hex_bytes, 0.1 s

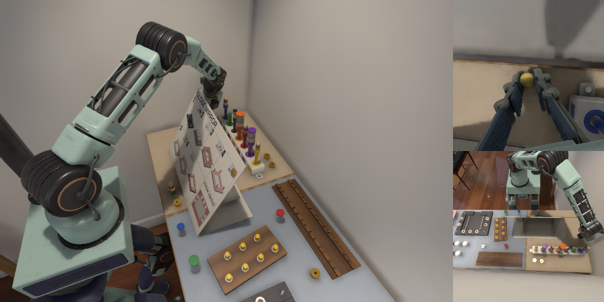R -110 681 916, -23 93 27, 76 0 64, 19. Base. Camera 714, 0 70 71, 100 0 0

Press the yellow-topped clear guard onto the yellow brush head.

8018137B5800800800EF7800800800
